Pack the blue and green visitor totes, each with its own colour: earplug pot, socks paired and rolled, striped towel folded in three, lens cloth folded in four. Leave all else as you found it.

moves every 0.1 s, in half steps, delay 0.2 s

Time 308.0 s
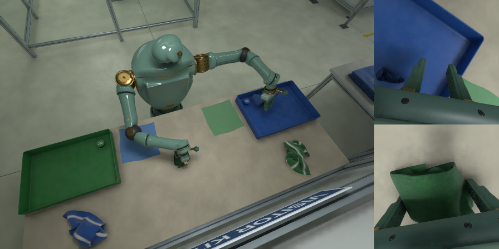C563 R500773327500600500538500407098e431721347 L641733401527591467423500436036e602698486

hold
R500500500502500501497
hold
R500500500500500500497
hold
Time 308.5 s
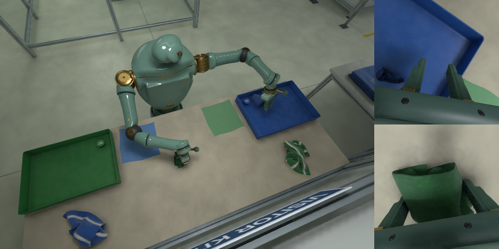C563 R501773326500600500538500407089e431720347 L641733401527591467423500436036e602698486

R497502500500500500497
hold
R500500500501502498497
hold
R499500502502500501497
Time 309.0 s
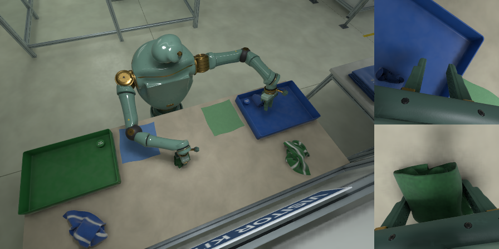C563 R500773326500600499538500407083e431720347 L641733401527591467423500436036e602698486

hold
R499502502500500500497
hold
R500500500500500500497
hold
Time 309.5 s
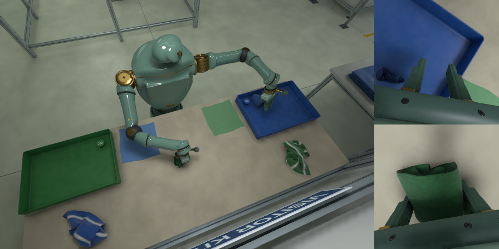C563 R501773326500600500537500407074e431720347 L641733401527591467423500436036e602698486

R499500502500500500497
R499500502
R499502502500500500497
hold
R500500500503500500497
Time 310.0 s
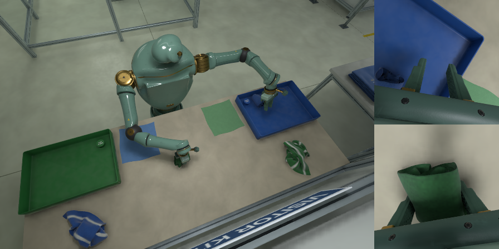C563 R500773326500600499537499407068e431720347 L641733401527591467423500436036e602698486

hold
R500500500500500500497
hold
R499500502500500500497
hold
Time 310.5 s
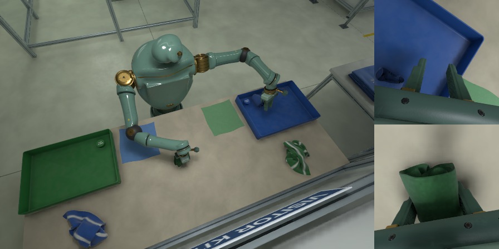C563 R501773326500600500537500407060e431720347 L641733401527591467423500436036e602698486

R499500502500500500497
hold
hold
R500500500502500501497
hold
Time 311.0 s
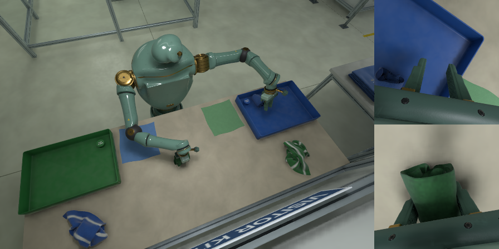C563 R501773326500600499537499407054e431720347 L641733401527591467423500436036e602698486

R500502500500500500497
hold
R500500500501500498497
hold
hold
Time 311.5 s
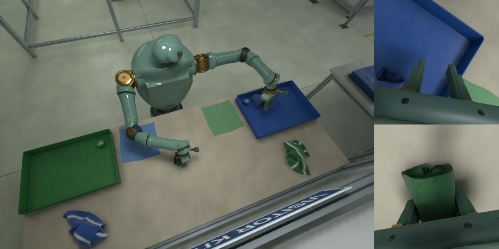C563 R501773326500600500537500407048e432720348 L641733401527591467423500436036e602698486

hold
R497502500500500500497
R498502499
R500500500500500500497
hold
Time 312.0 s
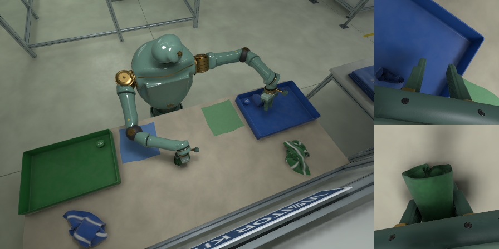C563 R501773326500600500537500407043e432720347 L641733401527591467423500436036e602698486

R499502502500500500497
hold
R499500502500500500497
hold
R500502500500500500497
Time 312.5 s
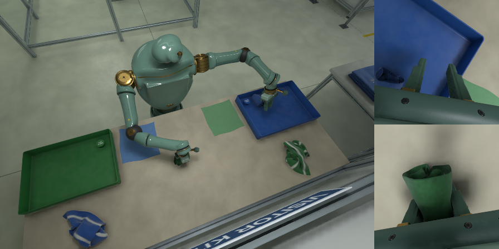C563 R501773326500600500537500407037e431720347 L641733401527591467423500436036e602698486

hold
R498500499500500500497
hold
R500500500500500500497
R500500500
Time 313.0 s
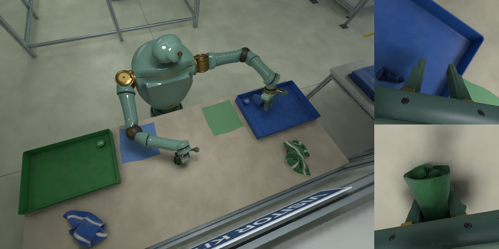C563 R501773326500600500537500407030e432720348 L641733401527591467423500436036e602698486

R500502500500500500497
hold
hold
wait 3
R499500502500500500503
R499500502500500500497
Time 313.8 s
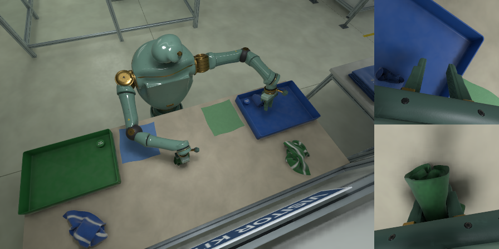C563 R501773326500600500537500407026e432720348 L641733401527591467423500436036e602698486

R500500500500500500497
R500500500500500500497
hold
hold
hold
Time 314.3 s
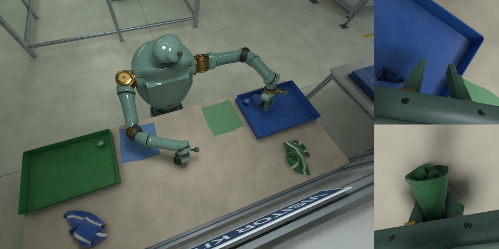C563 R501773326500600500537500407024e432720348 L641733401527591467423500436036e602698486

hold
R497496500
R496488502
R494476501
R492466501
R489458501
R486452505
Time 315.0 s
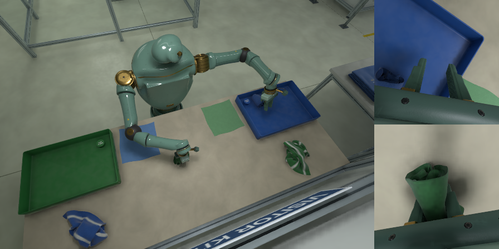C563 R500770326500600500537500407023e431719347 L641733401527591467423500436036e602698486

R478452503500504500500
R466458502500508500500
R450464502502514501500
R439468501502518501500
R429472501502522501500
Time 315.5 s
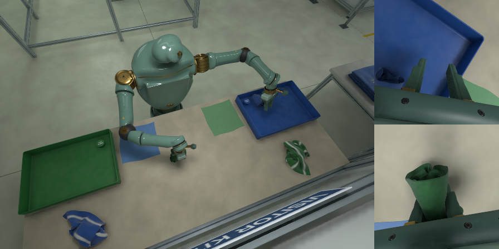C563 R494759326500600499534499406023e425712344 L641733401527591467423500436036e602698486

R423474502500524500500e426486498
R420476502500526500500
R419478501502526501500
R420478499503526500500
R420476499503526500500
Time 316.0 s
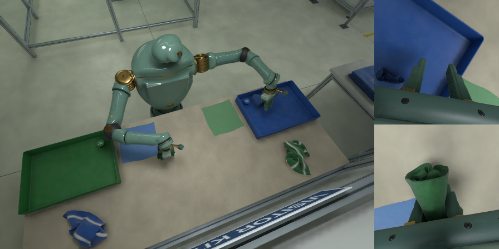C563 R475752327500600499514499401023e407707343 L641733401527591467423500436036e602698486

R418478502502526501500
R415480503500528503500
R414486504502530501500
R411490505502532501500
R408494505500534500500
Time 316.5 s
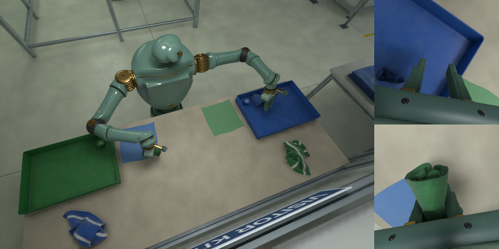C563 R454747327500600500491500400023e387702347 L641733401527591467423500436036e602698486

R407496507500534500500
R405498508502534501500
R405498508502534501500
R407498507502534501500
R405498508500534500500
